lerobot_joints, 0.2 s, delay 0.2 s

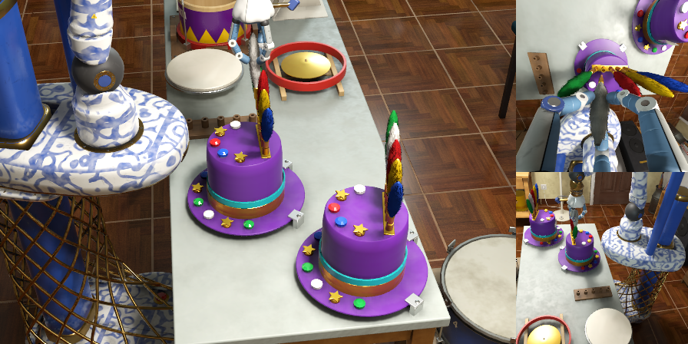R joints -36 1 -9 114 -10 68 131, 384 124 373, 4 -15 -99, -18 -97 14, 22, tips 0 -21 146, 14 8 144, -17 10 145. Torso joints 586. Base. Camera 685 -1323 1260, -16 75 -64, 98 19 -2
{"j1.pos": -35.9, "j2.pos": 1.1, "j3.pos": -8.7, "j4.pos": 113.5, "j5.pos": -9.5, "j6.pos": 67.6, "j7.pos": 131.0, "grip.pos": 15, "thumb_x.pos": 0.0, "thumb_y.pos": -20.5, "thumb_z.pos": 145.5, "index_x.pos": 14.3, "index_y.pos": 7.9, "index_z.pos": 144.2, "middle_x.pos": -16.9, "middle_y.pos": 9.6, "middle_z.pos": 145.4, "t1.pos": 586.2, "forward.pos": 0.0, "left.pos": 0.0, "turn_left.pos": 0.0}

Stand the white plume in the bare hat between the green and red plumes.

{"j1.pos": -35.2, "j2.pos": 2.9, "j3.pos": -9.2, "j4.pos": 114.5, "j5.pos": -9.8, "j6.pos": 64.4, "j7.pos": 131.4, "grip.pos": 5, "thumb_x.pos": 0.0, "thumb_y.pos": -10.5, "thumb_z.pos": 141.0, "index_x.pos": 12.8, "index_y.pos": 6.4, "index_z.pos": 143.7, "middle_x.pos": -9.5, "middle_y.pos": -0.9, "middle_z.pos": 139.9, "t1.pos": 586.3, "forward.pos": 0.0, "left.pos": 0.1, "turn_left.pos": 0.0}
